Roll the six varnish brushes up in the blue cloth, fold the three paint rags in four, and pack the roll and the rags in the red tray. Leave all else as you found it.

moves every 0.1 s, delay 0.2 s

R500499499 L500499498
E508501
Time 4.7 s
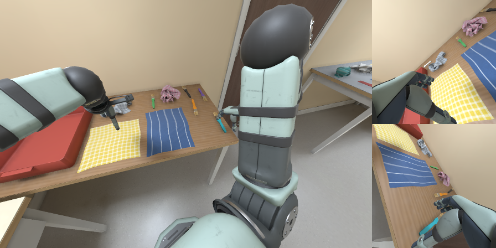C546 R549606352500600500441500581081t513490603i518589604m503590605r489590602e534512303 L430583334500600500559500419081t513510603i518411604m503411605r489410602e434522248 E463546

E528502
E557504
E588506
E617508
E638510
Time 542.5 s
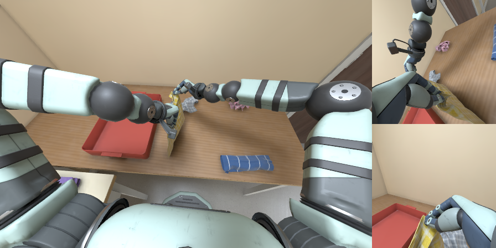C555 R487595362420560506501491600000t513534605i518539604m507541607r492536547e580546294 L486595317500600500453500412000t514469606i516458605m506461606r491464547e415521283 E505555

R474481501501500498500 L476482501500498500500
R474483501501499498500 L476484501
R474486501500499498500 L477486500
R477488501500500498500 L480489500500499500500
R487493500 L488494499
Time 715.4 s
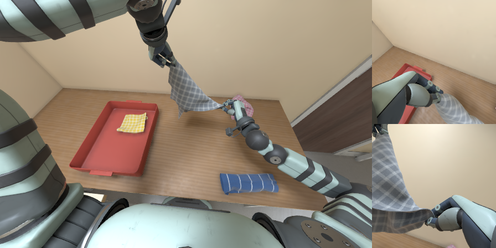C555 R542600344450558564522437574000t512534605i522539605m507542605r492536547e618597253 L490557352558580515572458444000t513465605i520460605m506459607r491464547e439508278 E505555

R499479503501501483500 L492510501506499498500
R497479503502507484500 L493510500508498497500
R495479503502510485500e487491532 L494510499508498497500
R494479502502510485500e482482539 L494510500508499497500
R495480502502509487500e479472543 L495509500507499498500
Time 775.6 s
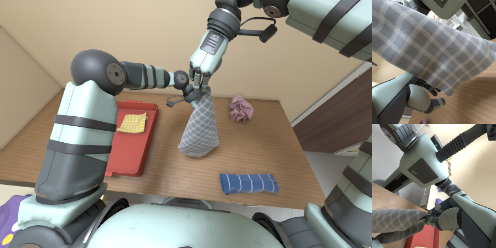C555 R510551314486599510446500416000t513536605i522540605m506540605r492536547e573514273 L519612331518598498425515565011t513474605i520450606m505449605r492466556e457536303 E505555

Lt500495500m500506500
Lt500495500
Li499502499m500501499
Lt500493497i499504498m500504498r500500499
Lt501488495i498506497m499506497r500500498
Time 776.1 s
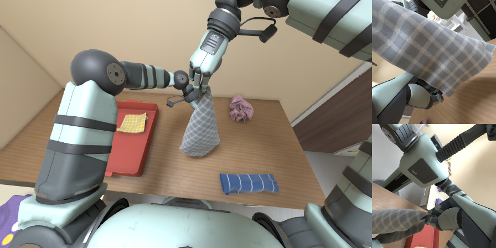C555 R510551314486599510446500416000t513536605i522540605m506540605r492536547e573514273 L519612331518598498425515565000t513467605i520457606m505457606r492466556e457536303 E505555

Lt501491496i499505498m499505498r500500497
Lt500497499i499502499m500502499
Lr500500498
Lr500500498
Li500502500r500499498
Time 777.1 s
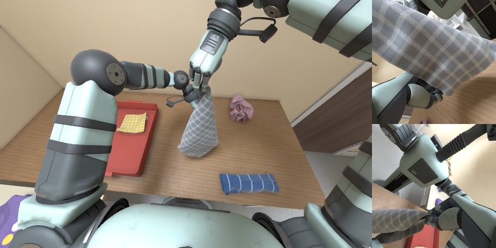C555 R510551314486599510446500416000t513536605i522540605m506540605r492536547e573514273 L519612331518598498425515565000t513465604i520458605m506458605r492465551e457536303 E505555

hold
hold
hold
Lt500497499i500501500m500501500
Lt500504500i501494501m500493501r500500502
Lt500514501i500485501m500485501r500501504
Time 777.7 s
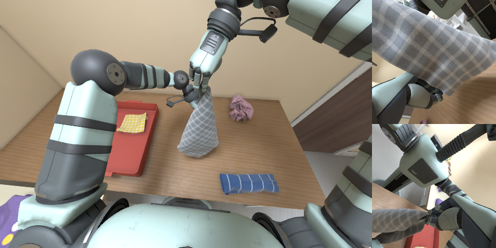C555 R510551314486599510446500416000t513536605i522540605m506540605r492536547e573514273 L519612331518598498425515565000t513465604i520458605m506459605r492465551e457536303 E505555

Lt500518500i500482500m500483500r500501504
Lt500515500i500484499m500485500
Lr500500502
Lr500500501
hold
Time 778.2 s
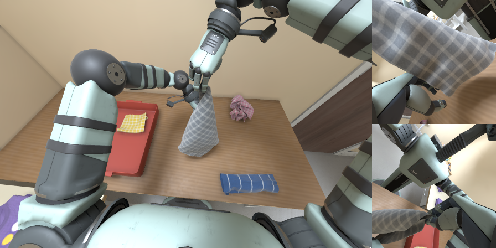C555 R510551314486599510446500416000t513536605i522540605m506540605r492536547e573514273 L519612331518598498425515565027t513481605i520442606m506441606r492466555e457536303 E505555

hold
hold
hold
hold
Le495503503
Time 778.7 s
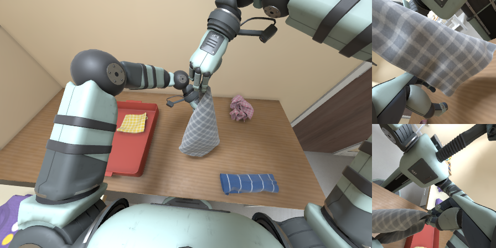C555 R510551314486599510446500416000t513536605i522540605m506540605r492536547e573514273 L519612331518598498425515565034t513484604i520437606m506437606r492466556e457536303 E505555

Le488503503
Le485504504
Le484505505
Le485505504
Le486507504
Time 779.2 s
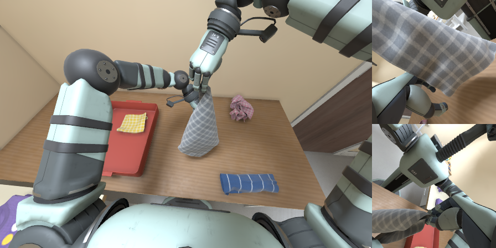C555 R510551314486599510446500416000t513536605i522540605m506540605r492536547e573514273 L519612331518598498425515565034t513484604i520437606m506437606r492466556e453536304 E505555

Le487508504
Le489509505
Le490510505
Le491511505
L500499499499500501500
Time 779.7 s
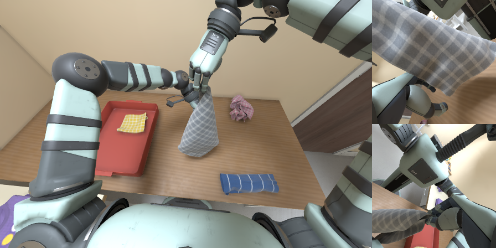C555 R510551314486599510446500416000t513536605i522540605m506540605r492536547e573514273 L519612331518598498425515565034t513484604i520437606m506437606r492466556e445538306 E505555

L500500500497500504500
L501500500495500506500
L502500500495500507500
L502500500494501508500
L502500501494501509500
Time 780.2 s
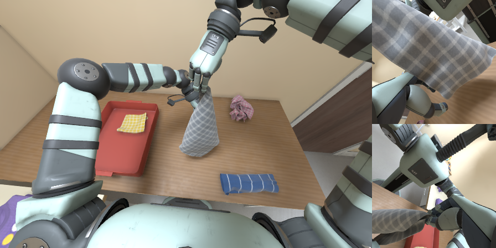C555 R510551314486599510446500416000t513536605i522540605m506540605r492536547e573514273 L519612331514599494425514564034t513484604i520437606m506437606r492466556e445542307 E505555

L502500501494500509500
L502500501493500509500
L501500500493500509500
L501500501493501509500
L501500501493501509500
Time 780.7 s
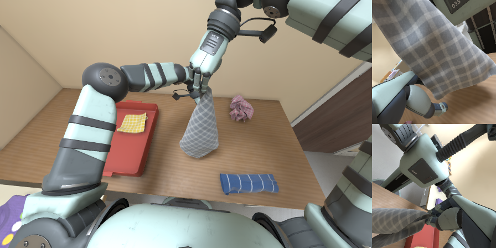C555 R510551314486599510446500416000t513536605i522540605m506540605r492536547e573514273 L520612332497598481423510563034t513484604i520437606m506437606r492466556e455545308 E505555

L502500500494500508500
L501501500495500507500
L500501500495500507500
L500500499496500505500
hold
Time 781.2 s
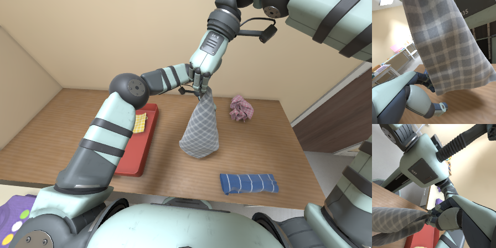C555 R510551314486599510446500416000t513536605i522540605m506540605r492536547e573514273 L520613332482593470423505563034t513484604i520437606m506437606r492466556e466551308 E505555

L499499499500500501500
hold
L499500498
hold
hold
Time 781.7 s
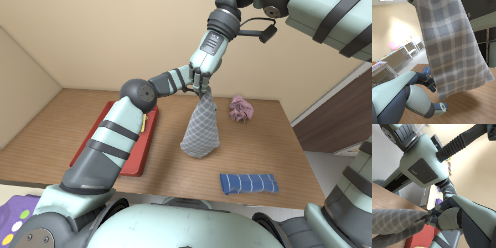C555 R510551314486599510446500416000t513536605i522540605m506540605r492536547e573514273 L520613333477591466422503563034t513484604i520437606m506437606r492466556e470554308 E505555

hold
hold
hold
hold
hold
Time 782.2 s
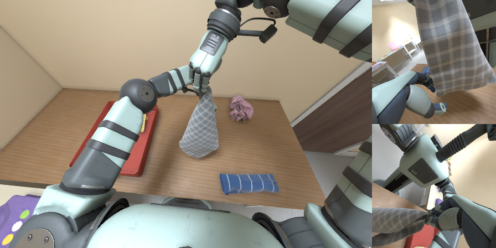C555 R510551314486598510446500416000t513536605i522540605m506540605r492536547e573514273 L520613333477591466422503563034t513484604i520437606m506437606r492466556e470554308 E505555

hold
hold
hold
hold
hold
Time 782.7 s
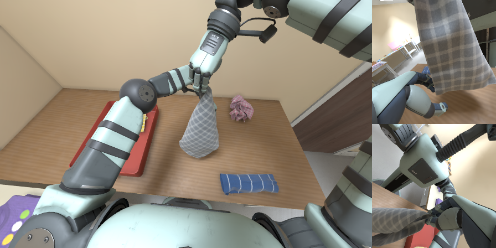C555 R510551314486599510446500416000t513536605i522540605m506540605r492536547e573514273 L520613333477591466422503563034t513484604i520437606m506437606r492466556e469554308 E505555

hold
hold
hold
hold
hold
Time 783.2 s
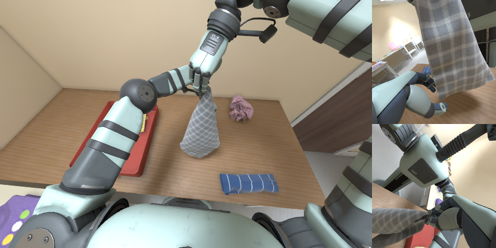C555 R510551314486599510446500416000t513536605i522540605m506540605r492536547e573514273 L520613333477591466422503563034t513484604i520437606m506437606r492466556e469554308 E505555

hold
hold
hold
hold
hold
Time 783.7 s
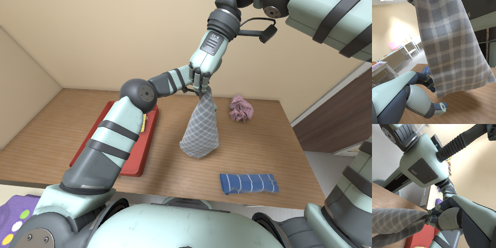C555 R510551314486599510446500416000t513536605i522540605m506540605r492536547e573514273 L520613333477591466422503563034t513484604i520437606m506437606r492466556e470554308 E505555

hold
hold
hold
hold
hold
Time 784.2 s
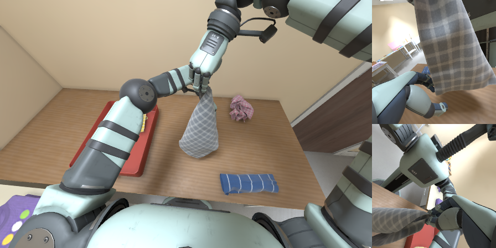C555 R510551314486599510446500416000t513536605i522540605m506540605r492536547e573514273 L520613333477591466422503563034t513484604i520437606m506437606r492466556e470554308 E505555

hold
hold
hold
hold
hold
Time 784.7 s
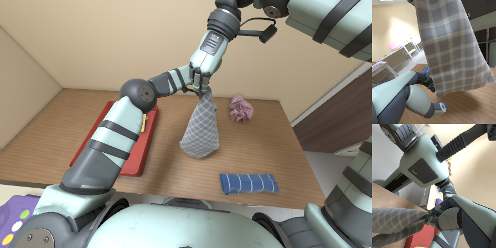C555 R510551314486599510446500416000t513536605i522540605m506540605r492536547e573514273 L520613333477591466422503563034t513484604i520437606m506437606r492466556e470554308 E505555

hold
hold
L498498497
L496496495
L495496494
L495496494
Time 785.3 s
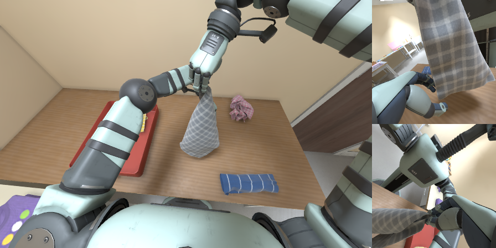C555 R510551314486599510446500416000t513536605i522540605m506540605r492536547e573514273 L520613332477591466422503563034t513484604i520437606m506437606r492466556e469554308 E505555

L496496495
L496496495
hold
hold
hold
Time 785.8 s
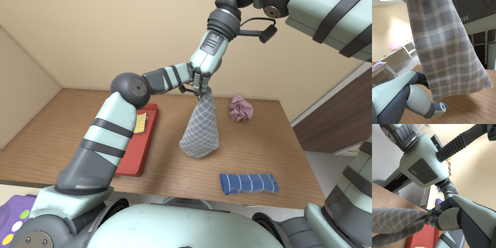C555 R510551314486599510446500416000t513536605i522540605m506540605r492536547e573514273 L518611330477591466422503563034t513484604i520437606m506437606r492466556e466550308 E505555

hold
L500498498t500496500i499506499m500505499
L499497498t500495500i499507499m500506499
L499497499t500495500m500506500
Lt500496500i500504500m500505500
Lt500496500i500504500m500505500
Lt500496500i500504500m500505500
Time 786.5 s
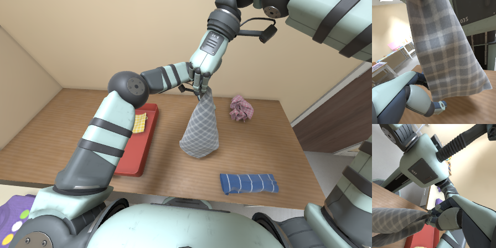C555 R510551314486599510446500416000t513536605i522540605m506540605r492536547e573514273 L518610330477591466422503563024t513480604i520444605m506443605r492466556e465549307 E505555

Lt500496500i500504500m500505500
Lt500496500i500504500m500505500
Lt500496500i500504500m500505500
Lt500495500i500504500m500505500
Lt500495500i500504500m499505500
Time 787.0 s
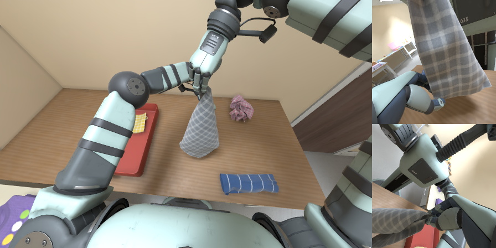C555 R510551314486599510446500416000t513536605i522540605m506540605r492536547e573514273 L518610330477591466422503563012t513474604i520449605m506450605r492466556e465549307 E505555

Lt500495500i500504500m499505500
Lt500495500i500505500m500504500
Lt500495500i500505500m500505500
Lt500494500i500505500m500505500
Lt500493499i500506498m500505499
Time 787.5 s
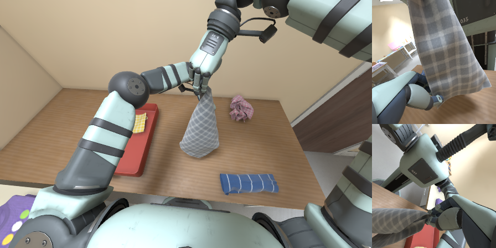C555 R510551314486599510446500416000t513536605i522540605m506540605r492536547e573514273 L518610330477591466422503563000t513468605i520455605m505457606r492466556e465549307 E505555

Lt500492498i499504499m500504498
Lt501484494i498507497m499508495r500500498
Lt502477491i496510496m498512493
Lt503475489i496511495m498513492r500500497
hold
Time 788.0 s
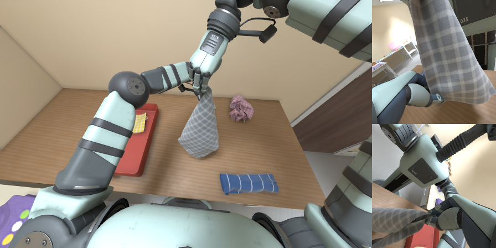C555 R510551314486599510446500416000t513536605i522540605m506540605r492536547e573514273 L518610330477591466422503563000t512468606i521458605m506458607r492466555e465549307 E505555

Lr500500498
Lr500500498
Li495509496r500500498
Lr500500498
Lr500500498
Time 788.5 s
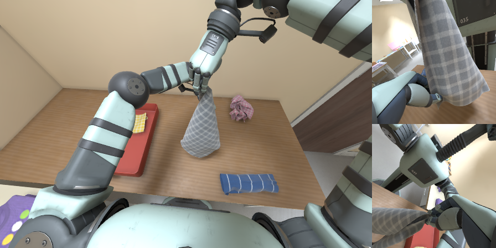C555 R510551314486599510446500416000t513536605i522540605m506540605r492536547e573514273 L518610330477591466422503563000t511465605i522460605m504460606r492466552e465549307 E505555

Lr500499498
Lr500499498
hold
Lr500499499
hold
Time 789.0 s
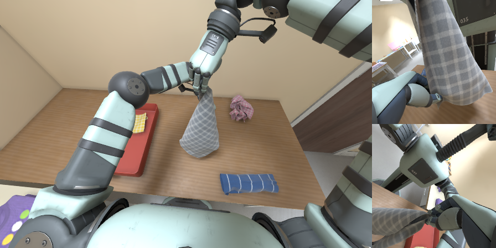C555 R510551314486598510446500416000t513536605i522540605m506540605r492536547e573514273 L518610330477591466422503563000t511465605i522460605m504460606r492466548e465549307 E505555

Lr500499499
hold
hold
hold
hold
